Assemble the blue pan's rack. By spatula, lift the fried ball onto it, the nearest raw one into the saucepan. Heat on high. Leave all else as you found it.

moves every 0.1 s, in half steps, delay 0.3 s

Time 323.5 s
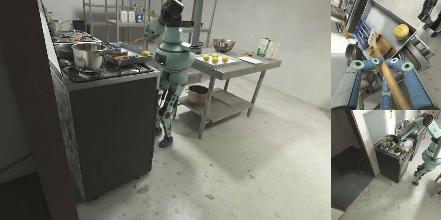C529 R474556564445573542561569460009t500484645i505504645m488508646e509471616

R483454482493466490500
R480452480493466490500
R475454481493466490500
R471458478493468490500
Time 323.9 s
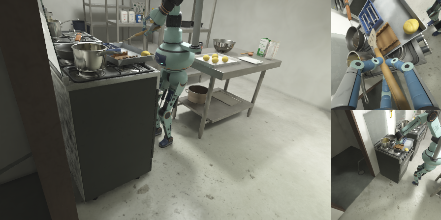C529 R472546559443579524574562474009t500484645i505504645m488508646e509464624

R466464474494468492500
R460472469496468491500
R457480464498470487500
R455482460500472486500
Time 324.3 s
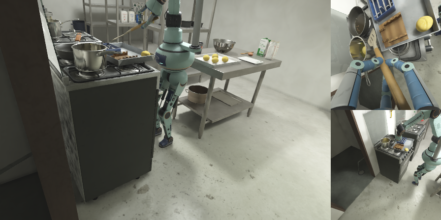C529 R466537554446584507583555492009t500484645i505504645m488508646e506459632

R452486460499472488500
R454488463501474490500
R465490473500482493500
R476494482499488496500
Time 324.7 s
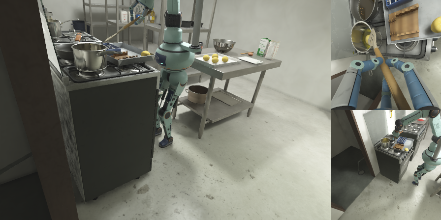C529 R456534545455589496588546511009t500484645i505504645m488508646e501460631

R490498492499494498500i479488484m525483480
hold
R500498500
hold
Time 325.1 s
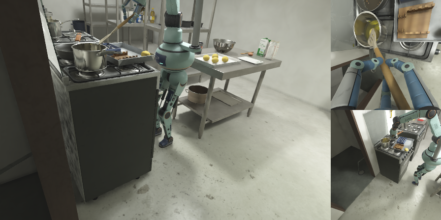C529 R451533541459591492589541520009t500484645i505504645m488508646e498462629

hold
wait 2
R494502499498500494500
R484506498498500487500
R470514498498500479500
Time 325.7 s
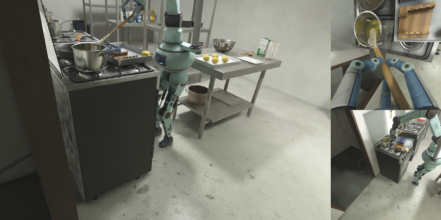C529 R451533541459591492589542519009t500484645i505504645m488508646e498462629

R458520499498502472500
R449520495501502468500
R445520493503502465500
R445522489504500466500
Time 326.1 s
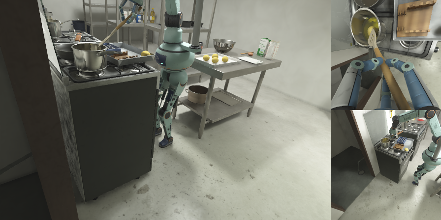C529 R447535541470595491593531519009t500484645i505504645m488508646e493465627

R447522489506500472500i479489485m525482480
R458530492503500483500
R470540494
R481542496497500507500
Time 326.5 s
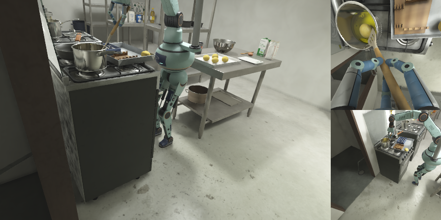C529 R436540539495600493598506518009t500484645i505504645m488508646e479479618

R486544497496500515500
R491542497496500519500
R492542498496500519500
R492538498496500522500
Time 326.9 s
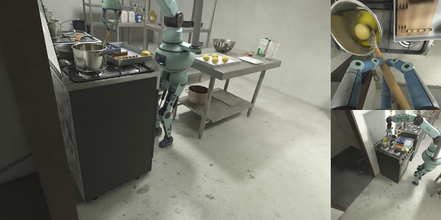C529 R430548538497600493598504518009t500484645i505504645m488508646e477482617

R492534498495500525500
R492532498493502526500
R492528498493502526500
R494524499494500523500
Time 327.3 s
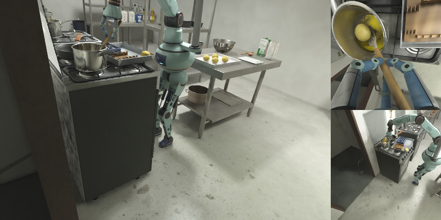C529 R427557537482598491596520518009t500484645i505504645m488508646e480478618

R492520498496500522500
R493514497496500522500
R497510499494500523500
R506506501495500525500
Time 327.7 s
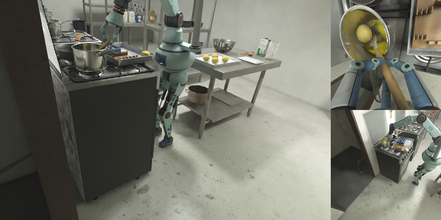C529 R425563537465593487592537516009t500485645i505504645m488509646e483476619

R512504504493500526500t501518490m525481479
R521502506493500529500
R523500506492502532500
R525506505494502535500
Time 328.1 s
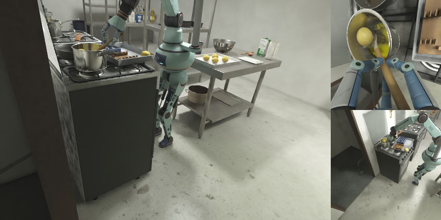C529 R425565537451585484584552515009t500485645i505504646m488509646e487473619

R522508504494500535500t501515492i482491488m523482482
R519508504493500536500t501512495i486494492m518484486
R516508506492502534500t501513494i485493491m520484485
R515506504492502532500t501512494i486493492m519484486
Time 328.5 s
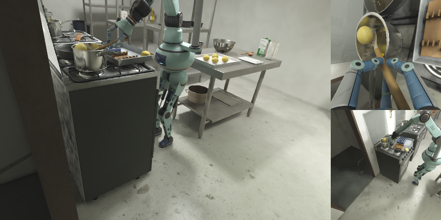C529 R429565538433571480570570512009t500485645i505504645m488509646e493472619

R511504502494500528500t501512494
R507500500496500522500t501514492i484492489m521483483
R506500501497500514500t501516491i481490487m524482481
Rt501518490i479489485m526481479
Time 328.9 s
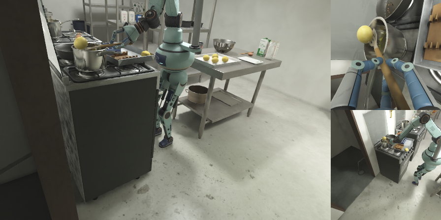C529 R433566539418552477552585508009t500484646i505505646m487509646e497474615

R500498500498500504500t501518490m526481478
Rt501518490
R500500500t501518490
hold
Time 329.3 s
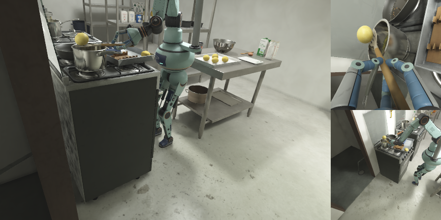C529 R433566538414545475545589506009t500485645i505504646m487508646e498476613

R499500503
R501500504501502502500
R504500507501504502500
R507500507499508503500
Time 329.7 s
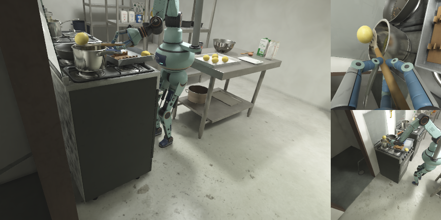C529 R433566538414544475544589506009t500485645i505504646m487508646e498476613

R512500514499512503500
R513500520499516503500
R517502525499520503500
R516504528499524503500
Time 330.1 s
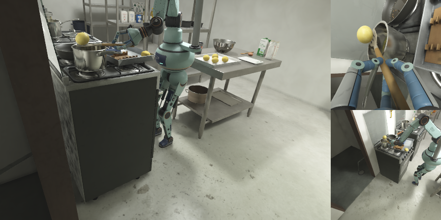C529 R434566540413544479544590504009t500485645i505504646m487508646e499476613

R514504529501526504500
R513504530501526504500
R510502529501526504500
R509502532501526504500
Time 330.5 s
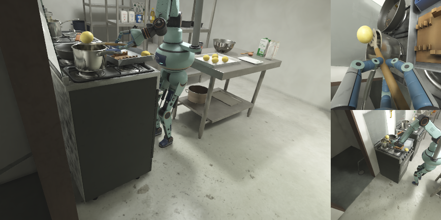C529 R437567546410543493543590497009t500485645i505504646m487508646e501478610

R508504531499526503500
R505506530501526502500
R503508529501526502500
R500508529501526502500
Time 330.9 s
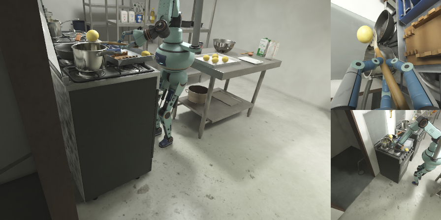C529 R440567553409541510540591489009t500485645i505504646m487508646e502481608

R498508530498526501500
R495512532500526500500
R493512533500526500500
R493512533499526498500
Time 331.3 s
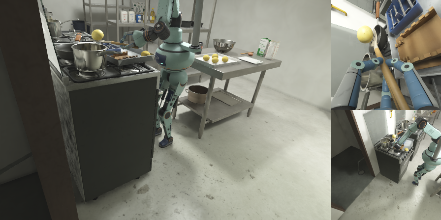C529 R440569560413541528537591482009t500485645i505504646m487508646e501484605

R492512534499524498500
R489512534499524498500
R487510535498524497500
R486506533497522495500
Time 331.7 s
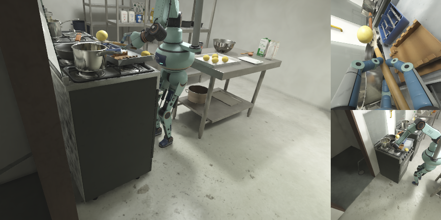C529 R439572568421543543534590473009t500485645i505504646m487508646e498487604

R485502529493518493500
R487498523489512488500
R487488520485508484500
R488480518481506482500t501517490i480489486m527481477
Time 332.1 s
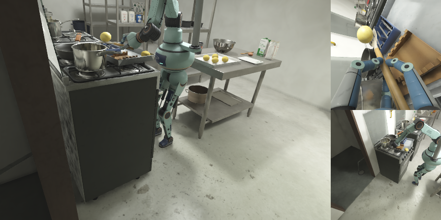C529 R437574576431547555533588465009t500485645i505504646m487508646e494486606

R487472516478502478500
R486464514476500475500
R486456514475500476500
R486454514476500475500
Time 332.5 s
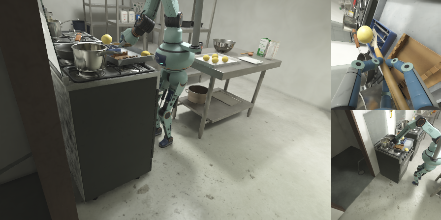C529 R434572580441563551541578452009t500485645i505504646m487508646e490477615

R486452512476500475500
R486450512477500477500
R488456511480500480500
R488464511482500483500t501515492i483492489m524483480
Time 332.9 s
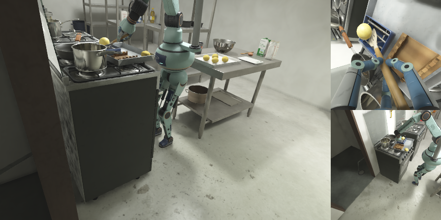C529 R432564583455581537555558439008t500485645i505504646m488508646e489465629

R491474508487500487500t501512495i488495493m520485485
R493480507492500491500t501513494i487494492m522484483
R495490503494500494500t501515492i484492489m524483481
R497496502498500497500t501518490i481491487m526482478
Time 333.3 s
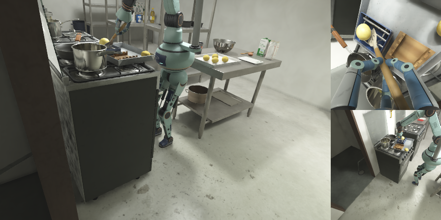C529 R429555585468591524561540432009t500484645i505504646m487508646e488460638

Rt501518490i480490486m527482477
Rt501518490
Rt501518490
hold
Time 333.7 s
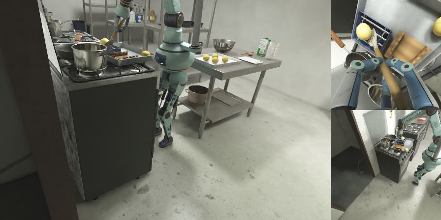C529 R429554586471594521563535431009t500484645i505504646m487508646e488459640

R502498499
R504496495
R509492492499500498500
R514482486498498497500
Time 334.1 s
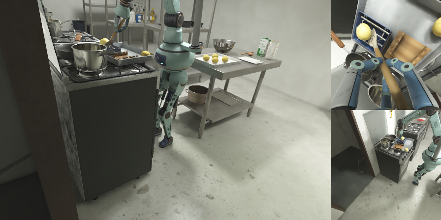C529 R429554586471594521563535431009t500484645i505504646m488508646e488459640

R517470482498498497500
R516456480497504495500
R509444477497510495500
R499442477498526497500
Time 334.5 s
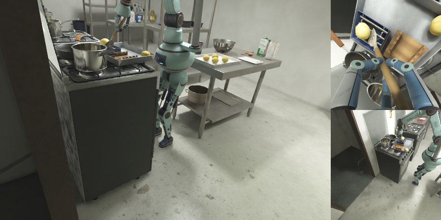C529 R431551583473594520564533431009t500484645i505504646m488508646e489459640

R490448481499542498500
R482464498499554498500
R481480518499562498500
R479492533500568500500t501518490m527481477
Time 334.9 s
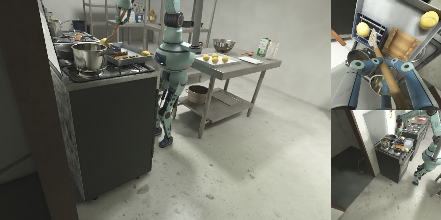C529 R432539579478595521554530421009t500484645i505504646m488508646e488460638

R479500540500570500500t501518490
R480504542500570500500t501518490
R482504541502568499500t501518490
R480506542502570499500t501518490
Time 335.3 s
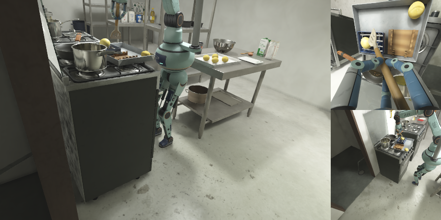C529 R429535583490595528512529405009t500484645i505504646m488508646e483463636

R480508542500570500500t501518490
R481510544501570497500t501518490
R481512544502568496500t501518490
R479516545504568495500t501518491i481490487
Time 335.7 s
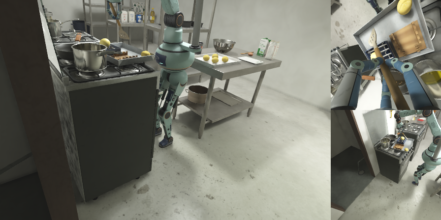C529 R425536592506595530463530412009t500484645i505504646m488508646e478464639

R479518545504568495500t501518491
R481520544504566495500t501518490
R481524544504566492500t501518490
R481528544504566488500t501518490
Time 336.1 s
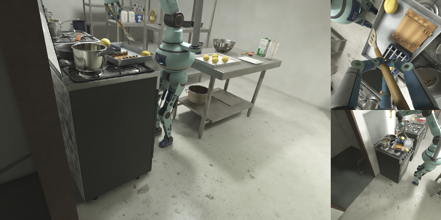C529 R422539602522595524424532443009t500484645i505504646m488508646e472465643

R483532543502564484500t501518490
R483534543501562483500t501518491
R487536545499560481500t501518491
R497550550496558479500t501518491
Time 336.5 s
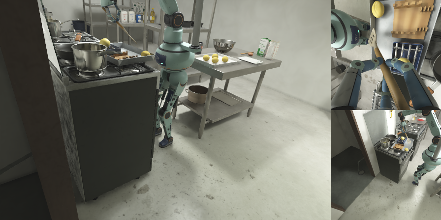C529 R418545611538592511409539487009t500484645i505504646m488508646e465467649

R509564554492554477500t501518490
R520574559488550474500t501518490
R525580563488546474500t501518490
R528582563488544474500t501518490
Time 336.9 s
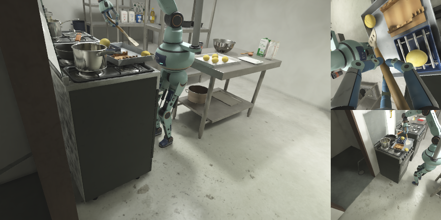C529 R417555620552585489419553525009t500485645i505504646m488508646e459468657

R529578558486542476500t501518490
R522556543491532482500t501518491
R513536527495520489500t501518491
R508518512497510495500t501518490
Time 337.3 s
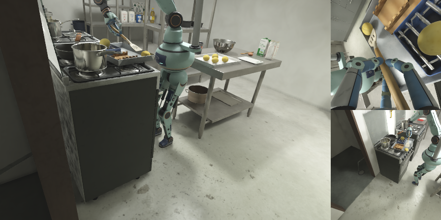C529 R424572632558572462443570544008t500485645i505504646m488508646e452472667

Rt501512494i487494493m521484484
R501500502t501512494i488495493m520485484
Rt501512494
Rt501512494
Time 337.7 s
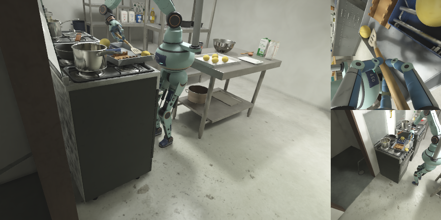C529 R426578637557565450455576547009t500485645i505504646m488508646e449474670

Rt501512494
Rt501512494i488494492
Rt501512494
Rt501512494
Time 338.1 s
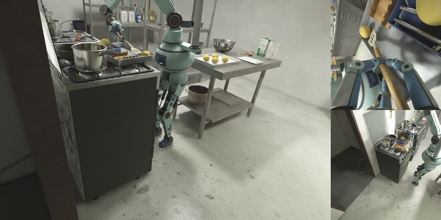C529 R426578637557565451455575547009t500484645i505504646m487508646e449474670

Rt501512494
R500502500t501512494
R503506498499500498500t501512494
R506512498t501512494
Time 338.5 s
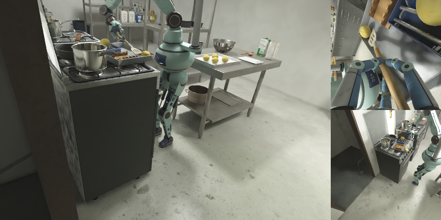C529 R426578637557565451455575547009t500484645i505504646m487508646e449474670

R512524497498500497500t502512494
R517530493497500495500t502512494
R519530490t502512494
R520522487498500497500t502512494
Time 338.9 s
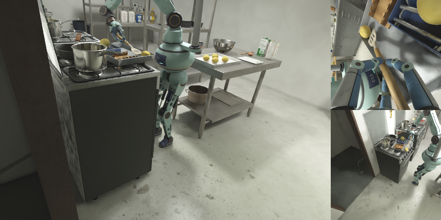C529 R427580637558565450455576547009t500484645i505504646m487508646e448475670

R522512483t502512494
R523508480t502514493i485493491m523483482
R524506479500500500500t502513494i487494493m521484484
R521504481t502512494i488494493m520485484
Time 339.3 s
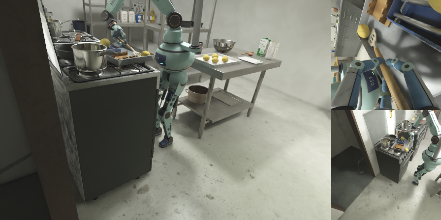C529 R432586634560562449458579545009t500484645i505504646m487508646e446477669

R519504482500500500500t502512494
R516502485t502512494
R513500487t502512494
R511500488t502513494i486494492m522484483
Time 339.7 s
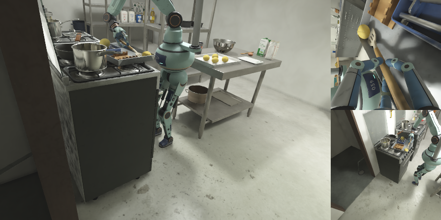C529 R436587630560561448458579545009t500484645i505504646m488508646e447477666

R512502489t502515493i484492490m524483481
R511502491t502517491i482490487m526482478
R511500491t502517490i481490486m527481477
R511500488t502517491
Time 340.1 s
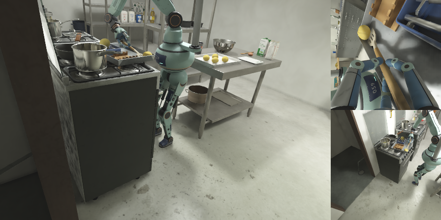C529 R439587627560561448458579545009t500485645i505504646m488508646e448476665

R511502488t502517491i481490487m526481478
R512502489t502517491
R512500489t502517491
R512500489t502517491
